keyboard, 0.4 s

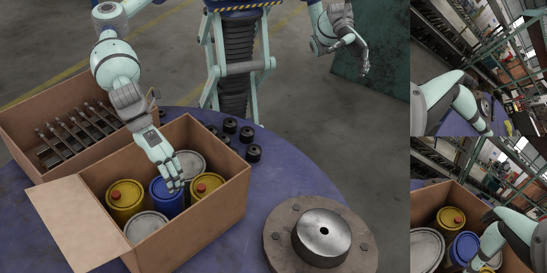R -104 761 609, 3 100 -4, 65 -5 -76, 96, tips 15 -15 122, 21 110 122, 4 109 124, -13 109 120. L 419 644 933, -55 16 -82, -81 -32 48, 96, tips 15 12 123, 21 -106 124, 4 -106 125, -13 -107 122. Camera 1747, 0 72 69, 100 0 0

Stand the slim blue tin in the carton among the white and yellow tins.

R> r76 w15 k9 l8
